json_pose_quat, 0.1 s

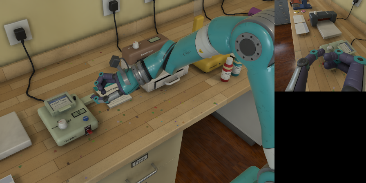R 503 205 188, 35 83 -43, 93 -34 11, 0, tips 0 3 119, 10 12 92, -10 12 92. Camera -12 435 702, 61 -44 -66, -58 -81 0
{"arm": {"position": [0.503, 0.205, 0.188], "rotation": [0.267, -0.677, -0.507, -0.462], "gripper": 0.000, "thumb": [0.000, 0.003, 0.119], "index": [0.010, 0.012, 0.092], "middle": [-0.010, 0.012, 0.092]}}

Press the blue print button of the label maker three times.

{"arm": {"position": [0.528, 0.190, 0.147], "rotation": [0.214, -0.760, -0.420, -0.448], "thumb": [0.000, 0.000, 0.122], "index": [0.010, 0.011, 0.091], "middle": [-0.010, 0.011, 0.091]}}
